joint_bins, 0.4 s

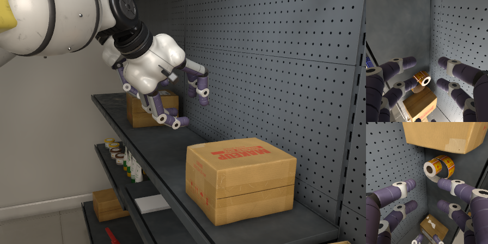R joints 117 41 -103 101 -85 47 42, 846 -118 222, 53 48 -70, -72 -18 -67, 49, tips 29 -38 234, 29 37 234, -29 38 235, -29 -38 235. L joints 135 41 -118 118 -99 58 89, 767 211 217, 66 -14 -74, 75 20 63, 50, tips 29 38 235, 29 -38 234, -29 -38 235, -29 38 235. Torso joints 544. Camera 741 -1041 425, 10 96 -26, 99 -10 0

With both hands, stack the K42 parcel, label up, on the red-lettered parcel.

131 105 126 133 108 120 167 62 128 128 128 128 128 128 128 128 128 128 128 128 138 172 119 146 122 126 99 63 128 128 128 128 128 128 128 128 128 128 128 128 128
